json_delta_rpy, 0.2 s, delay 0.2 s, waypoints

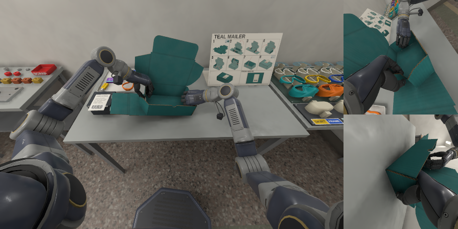R 611 -26 27, 66 25 -71, -35 94 1, 5, tips 15 39 123, 20 60 125, 4 58 125, -12 58 121, -27 58 109. L 546 191 105, -1 -1 -100, -47 88 -1, 13, tips 14 -34 124, 18 -62 125, 5 -61 126, -13 -60 122, -23 -62 110. Base. Head 7 51. Camera 110 9 517, 63 7 -78, 11 -99 0

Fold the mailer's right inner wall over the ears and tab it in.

{"right": {"position": {"x": 1.7, "y": -14.9, "z": -5.0}, "rotation": {"roll": -0.4, "pitch": -0.3, "yaw": -0.3}, "grip": 0.00, "thumb": {"thumb_x": -3.9, "thumb_y": 11.6, "thumb_z": -4.6}, "index": {"index_x": 0.1, "index_y": -10.3, "index_z": -2.7}, "middle": {"middle_x": 0.4, "middle_y": -3.5, "middle_z": -2.2}, "ring": {"ring_x": 0.0, "ring_y": -0.9, "ring_z": 0.0}, "little": {"little_x": 0.0, "little_y": -0.1, "little_z": 0.0}}, "left": {"position": {"x": -2.5, "y": 21.9, "z": 38.0}, "rotation": {"roll": -7.6, "pitch": 5.1, "yaw": 10.7}, "grip": 0.99, "thumb": {"thumb_x": 2.1, "thumb_y": 46.5, "thumb_z": -2.1}, "index": {"index_x": 3.2, "index_y": -38.7, "index_z": -0.4}, "middle": {"middle_x": 0.0, "middle_y": -37.9, "middle_z": 0.1}, "ring": {"ring_x": -0.8, "ring_y": -36.2, "ring_z": 0.5}, "little": {"little_x": -5.0, "little_y": -42.6, "little_z": -7.7}}, "base": {"forward": -0.4, "left": -0.4, "turn_left": 0.0}}
